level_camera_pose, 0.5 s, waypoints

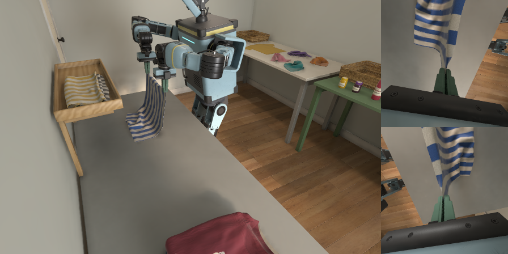R -278 523 1420, -4 100 -2, -89 -5 -45, 2. L -137 520 1134, -4 100 -2, 90 4 44, 2. Base. Camera 1611, 0 56 83, 100 0 0
R431631605496600498411495455002 L466630533496600498590504544002 B500500500

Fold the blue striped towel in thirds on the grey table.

R441642610502600500411502455001 L476641539501600501590499544001
